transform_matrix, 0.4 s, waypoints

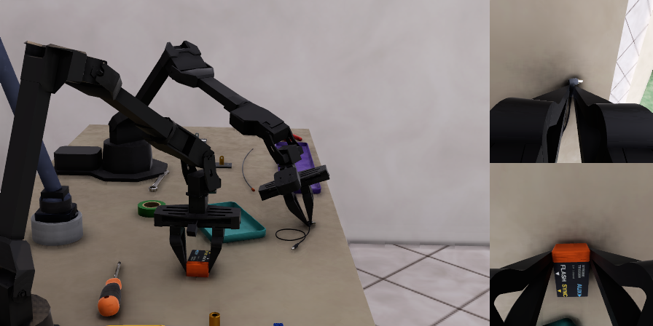R 299 -163 20, 0 1 -100, -100 5 0, 39. L 515 85 13, 36 -6 -93, 93 -8 36, 4. Camera 388 -1291 538, -1 96 -28, 100 1 2
right matrix: -0.049 -0.999 0.004 0.299 -0.999 0.049 0.011 -0.163 -0.011 -0.004 -1.000 0.020; gripper: 0.039
left matrix: 0.095 0.928 0.360 0.515 0.995 -0.079 -0.059 0.085 -0.027 0.364 -0.931 0.013; gripper: 0.004

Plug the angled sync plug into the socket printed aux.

right matrix: -0.049 -0.999 0.000 0.298 -0.999 0.049 0.005 -0.163 -0.005 0.000 -1.000 0.030; gripper: 0.029
left matrix: 0.103 0.933 0.344 0.512 0.994 -0.089 -0.057 0.085 -0.023 0.348 -0.937 0.019; gripper: 0.000
